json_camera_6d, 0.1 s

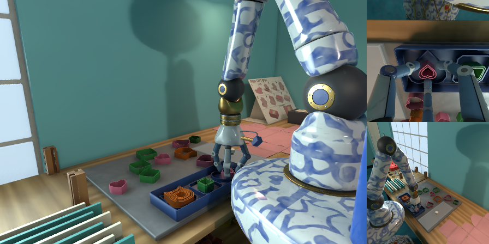R 140 149 722, 2 97 23, -98 7 -20, 41, tips 0 -27 145, 24 14 146, -27 15 146. Base. Camera 354, -3 -97 -23
{"arm": {"position": [0.140, 0.149, 0.722], "rotation": [0.209, 0.221, -0.953, -0.978, 0.071, -0.198], "gripper": 0.041, "thumb": [0.000, -0.027, 0.145], "index": [0.024, 0.014, 0.146], "middle": [-0.027, 0.015, 0.146]}, "base": [0.000, 0.000, 0.000]}

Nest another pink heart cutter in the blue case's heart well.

{"arm": {"position": [0.140, 0.147, 0.721], "rotation": [0.209, 0.220, -0.953, -0.978, 0.071, -0.198], "gripper": 0.047, "thumb": [0.000, -0.033, 0.146], "index": [0.028, 0.016, 0.146], "middle": [-0.027, 0.016, 0.146]}, "base": [0.000, 0.000, 0.000]}
